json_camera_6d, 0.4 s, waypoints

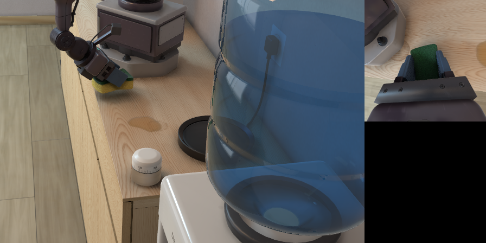R -174 -124 1402, 63 42 66, 45 49 -75, 48. Camera 688, 8 -85 -52
{"arm": {"position": [-0.174, -0.124, 1.402], "rotation": [0.633, -0.764, -0.124, 0.449, 0.493, -0.745], "gripper": 0.048}}

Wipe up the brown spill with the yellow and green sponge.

{"arm": {"position": [-0.174, -0.126, 1.400], "rotation": [0.632, -0.764, -0.126, 0.449, 0.494, -0.745], "gripper": 0.046}}
